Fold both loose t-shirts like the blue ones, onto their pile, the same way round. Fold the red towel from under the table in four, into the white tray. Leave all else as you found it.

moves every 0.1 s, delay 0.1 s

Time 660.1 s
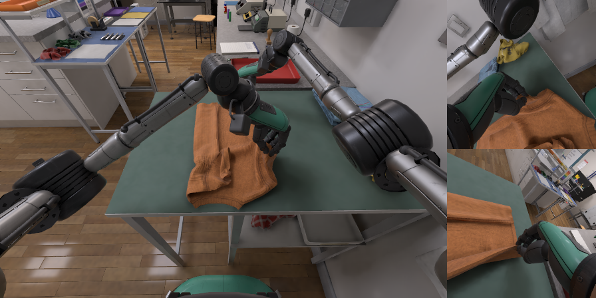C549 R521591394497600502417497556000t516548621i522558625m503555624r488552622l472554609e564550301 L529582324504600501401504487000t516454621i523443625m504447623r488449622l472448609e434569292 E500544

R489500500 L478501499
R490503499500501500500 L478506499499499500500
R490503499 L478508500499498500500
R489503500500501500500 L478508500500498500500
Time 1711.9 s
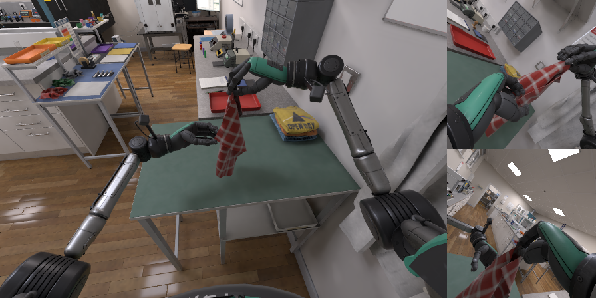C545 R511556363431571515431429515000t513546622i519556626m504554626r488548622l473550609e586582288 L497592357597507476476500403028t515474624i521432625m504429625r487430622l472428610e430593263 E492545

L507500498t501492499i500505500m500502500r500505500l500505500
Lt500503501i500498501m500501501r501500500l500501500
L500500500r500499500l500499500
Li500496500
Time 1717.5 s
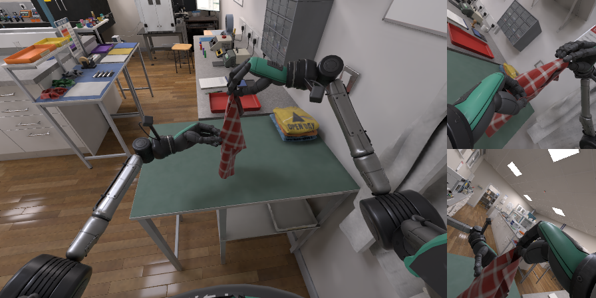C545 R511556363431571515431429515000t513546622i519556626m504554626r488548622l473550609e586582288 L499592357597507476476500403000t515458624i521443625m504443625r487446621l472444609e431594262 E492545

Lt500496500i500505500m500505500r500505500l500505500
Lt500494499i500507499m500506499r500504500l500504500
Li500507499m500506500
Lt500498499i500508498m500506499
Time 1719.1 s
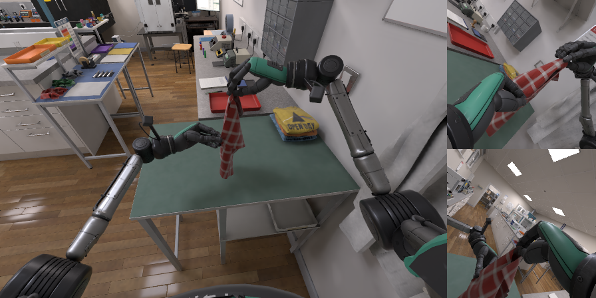C545 R511556363431571515431429515000t513546622i519556626m504554626r488548622l473550609e586582288 L499592357597507476476500403000t513456625i517447626m504450626r487453622l472451609e431594262 E492545

hold
hold
hold
hold
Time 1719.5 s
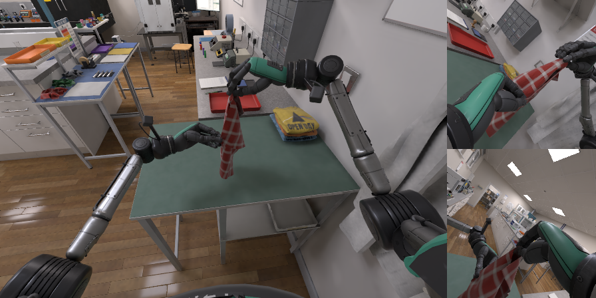C545 R511556363431571515431429515000t513546622i519556626m504554626r488548622l473550609e586582288 L499592357597507476476500403000t513456625i517447626m504450626r487453622l472451609e431594262 E492545

hold
hold
hold
hold
hold
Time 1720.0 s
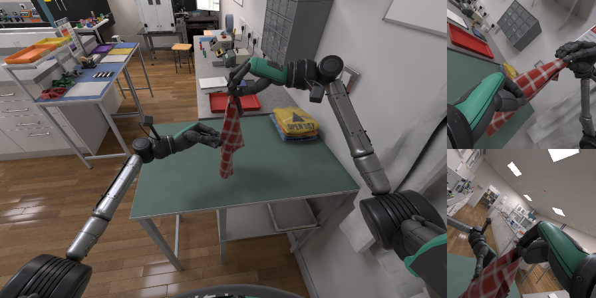C545 R511556363431571515431429515000t513546622i519556626m504554626r488548622l473550609e586582288 L499592357597507476476500403000t513456625i517447626m504450626r487453622l472451609e431594262 E492545

hold
hold
hold
hold
R500498502500502500500 L497497501503499503500
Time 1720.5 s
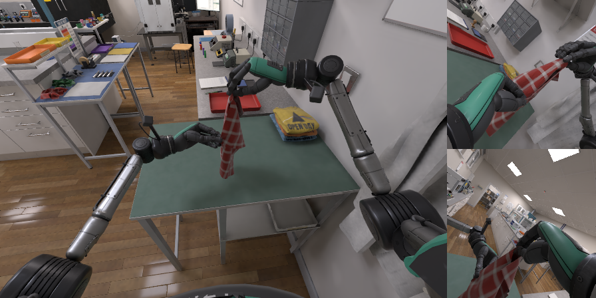C545 R511556363431571515431429515000t513546622i519556626m504554626r488548622l473550609e586582288 L499592357597507476476500403000t513456625i517447626m504450626r487453622l472451609e431594262 E492545

R500497504500504500500 L495493503505497506500
R501496505500504500500 L493492504506497507500
R501497505500504500500 L493492505506497507500
R501497505500505500500 L493492505506497508500
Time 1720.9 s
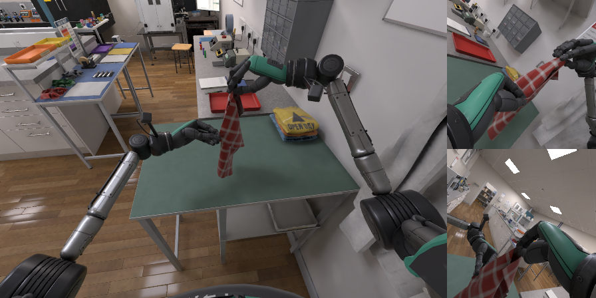C545 R511556365432571518431430518000t513546622i519556626m504554626r488548622l473550609e586582288 L497590358597515479478504402000t513456625i517447626m504450626r487453622l472451609e428593262 E492545

R501497505500505500500 L493492504506497508500
R501496504500505500500 L493492504506497507500
R500496504501505500500 L494493504506497507500
R500497505500505500500 L494493504506497507500
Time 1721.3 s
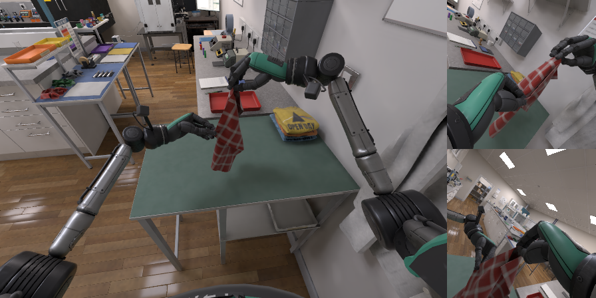C545 R511554367433571523433430523000t513546622i519556626m504554626r488548622l473550609e587582288 L494587360595528485482511402000t513456625i517447626m504450625r487453622l472451609e424591263 E492545

R501497505500505500500 L494493504506498507500
R501496505500504500500 L493492504507498507500
R501497505500504500500 L494492504507497507500
R501498505500505500500 L494492504506497508500
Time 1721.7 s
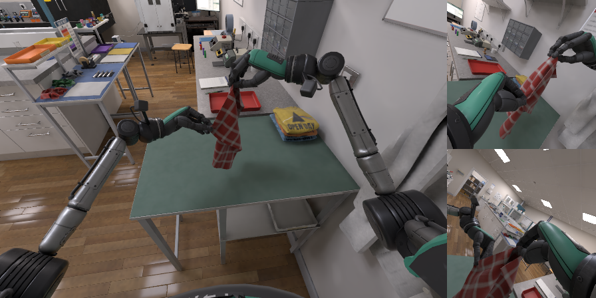C545 R511553369435571528435430528000t513546622i519556626m504554626r488548622l473550609e587581288 L491584362592539492484518403000t513456625i517447626m504450625r487453622l472451609e421589263 E492545

R501499504500505500500 L493492504506497508500
R500499504500505500500 L494491504506497507500
R500499504501505500500 L494492504506497507500
R500499505501505500500 L494492504506497507500
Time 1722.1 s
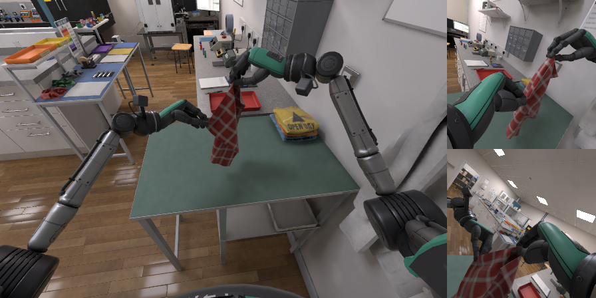C545 R512553372437571532437430533000t513546622i519556626m504554626r488548622l473550609e588581287 L488581365587550501486525404000t513456625i517447626m504450625r487453622l472451609e418587264 E492545

R500499505500505500500 L494492504506497507500
R501499505500504500500 L494492505506497507500
R501499504500504500500 L494492505506497507500
R501499504500505500500 L494492504506497507500
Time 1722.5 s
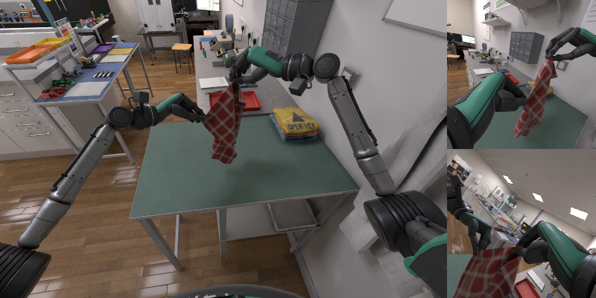C545 R512552374440571537439430537000t513546622i519556626m504554625r488548622l473550609e588582287 L485578367581558509487532406000t513456625i517447626m504450625r487453622l472451609e415585265 E492545

R500499505500505500500 L494492504506497508500
R500499505500505500500 L494492504506498508500
R500500505500505500500 L494492504506498507500
R500501504500505500500 L495492504506497507500
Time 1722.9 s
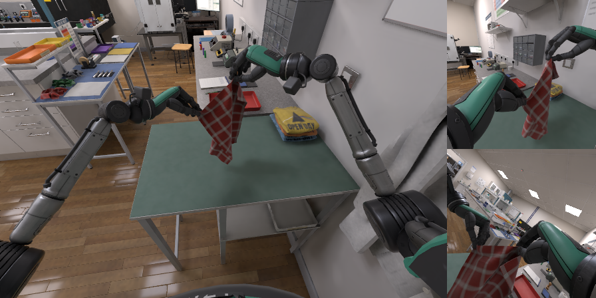C545 R512552377443571541443430542000t513546622i519556626m504554625r488548622l473550609e587582287 L482574369572567519487540409000t513456625i517447626m504450625r487453622l472451609e413582266 E492545

R500501504500505500500 L496493504506497507500
R499501504500505500500 L496493504506497507500
R499501504501504500500 L495492505506497507500
R499502504501504500500 L495492505507497507500
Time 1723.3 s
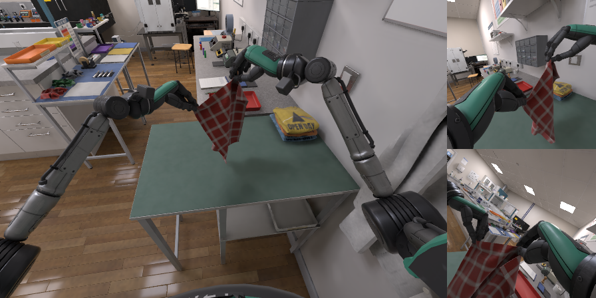C545 R512553379446571545445430546000t513546622i519556626m504554625r488548622l473550609e587582287 L480572371565571527486546412000t513456625i517447626m504450625r487453622l472451609e412581266 E492545

R499502504500505500500 L496493504507497508500
R499502504500505500500 L496493504506497508500
R499501504500505500500 L496492504506497507500
R499501505500505500500 L496492505506497507500
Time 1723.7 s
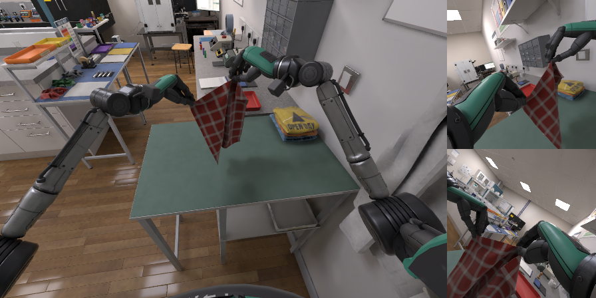C545 R512554381449571549449429549000t514546622i519556626m504553625r488548622l473550609e586583287 L478569374555575537484552416000t513456625i517447626m504450625r487453622l472451609e411580267 E492545

R499502505500505500500 L496493505506497507500
R499502504500505500500 L496493504506498507500
R499502504500504500500 L496493504506498507500
R498502504500504500500 L496494505506497508500
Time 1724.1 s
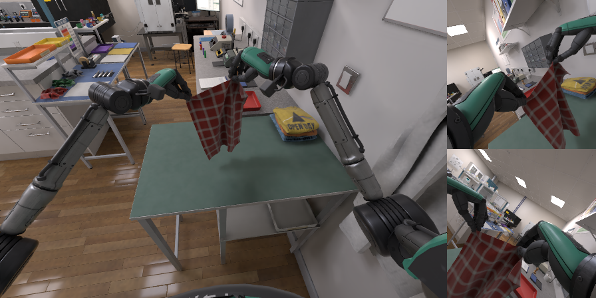C545 R512555383453571552453429553000t514546622i519556626m504553625r488548622l473550609e583585286 L475566376545577546482558421000t513456625i517447626m504450625r487453622l472451609e411579268 E492545

R498502504500504500500 L497494505506497508500
R498502504500503500500 L497494505506497507500
R498502505500503500500 L498495504506497507500
R497502505500503500500 L498495504506497507500
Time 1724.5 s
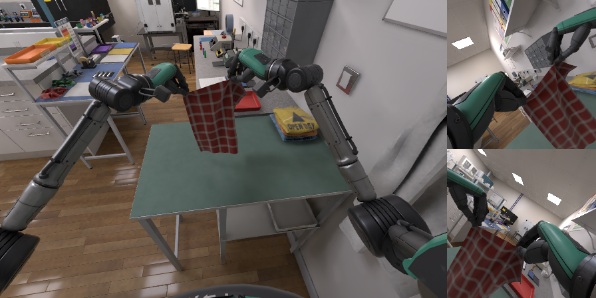C545 R511556385456571555455429555000t514546622i519556626m504553625r488548622l473550609e581585287 L473563379534577554478563425000t513456625i517447626m504450625r487453622l472451609e412578270 E492545

R497502504500503500500 L497495505506497507500
R498502504500503500500 L497495505506497507500
R498502504500503500500 L498495505507497507500
R498502504501503500500 L498494505507497508500
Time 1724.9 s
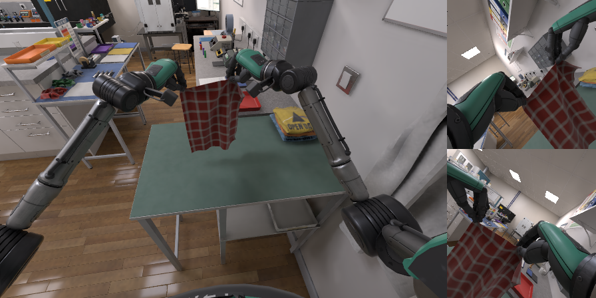C545 R510557387458571557458430558000t514546622i519556626m504553625r488548622l473550609e578586287 L472561382521574564474567430000t513456625i517447626m504450625r487453622l472451609e413579271 E492545

R498502504501503500500 L498495504506497508500
R497503504500503500500i501481492 L497495504506497507500
R497502504500503500500 L497495504506498507500
L498497503
